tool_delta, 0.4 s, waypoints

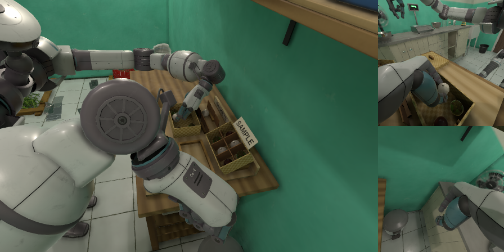R 42 375 155, 0 100 0, 89 0 -46, 4, tips 21 40 153, 24 76 154, 9 54 93. L -15 585 713, -48 87 4, 20 7 98, 17, tips 22 -31 153, 23 -83 155, 9 -54 83. Base. Camera 649, 4 67 74, 100 -6 0

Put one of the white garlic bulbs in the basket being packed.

R500500500t500500500i500500500m500500500 L490502519500500500485t500496499i500504499m500500500 B500500500
